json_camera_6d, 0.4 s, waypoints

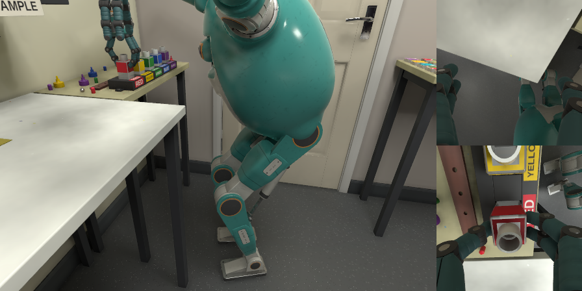R -333 -295 927, 0 88 47, 98 10 -18, 37, tips 0 -28 145, 12 27 146, -12 27 147. L -210 -252 569, -1 89 46, -10 -46 88, 126, tips 0 75 145, 12 -74 147, -12 -74 147. Base. Camera 1056, 1 -89 -46
{"right": {"position": [-0.333, -0.295, 0.927], "rotation": [0.207, -0.457, 0.865, 0.978, 0.101, -0.181], "gripper": 0.037, "thumb": [0.000, -0.028, 0.145], "index": [0.012, 0.027, 0.146], "middle": [-0.012, 0.027, 0.147]}, "left": {"position": [-0.210, -0.252, 0.569], "rotation": [-0.995, 0.039, -0.092, -0.099, -0.461, 0.882], "gripper": 0.126, "thumb": [0.000, 0.075, 0.145], "index": [0.012, -0.074, 0.147], "middle": [-0.012, -0.074, 0.147]}, "base": [0.000, 0.000, 0.000]}

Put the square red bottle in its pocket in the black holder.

{"right": {"position": [-0.333, -0.282, 0.933], "rotation": [0.207, -0.456, 0.865, 0.978, 0.102, -0.180], "gripper": 0.023, "thumb": [0.000, -0.016, 0.142], "index": [0.012, 0.018, 0.144], "middle": [-0.012, 0.017, 0.144]}, "left": {"position": [-0.210, -0.252, 0.569], "rotation": [-0.995, 0.039, -0.092, -0.099, -0.461, 0.882], "gripper": 0.126, "thumb": [0.000, 0.075, 0.145], "index": [0.012, -0.074, 0.147], "middle": [-0.012, -0.074, 0.147]}, "base": [0.000, 0.000, 0.000]}
